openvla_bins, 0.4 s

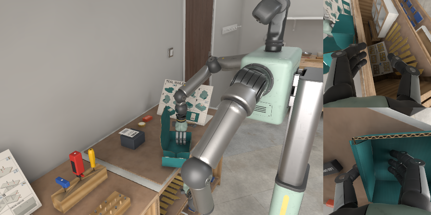R 131 207 1511, 6 87 49, -17 49 -85, 51, tips 0 -35 145, 23 37 146, 0 35 147, -23 34 146. L 139 399 1240, -6 -5 100, 7 100 6, 51, tips 0 35 145, 23 -33 147, 0 -33 147, -23 -33 146. Base. Camera 1654, -3 -92 -40

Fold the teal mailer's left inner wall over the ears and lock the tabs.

128 128 128 128 128 128 112 128 128 128 128 127 128 128 128 128 128 129 128 128 134 131 129 128 128 103 128 128 128 128 128 128 128 128 128 128 128 128 128 128 128
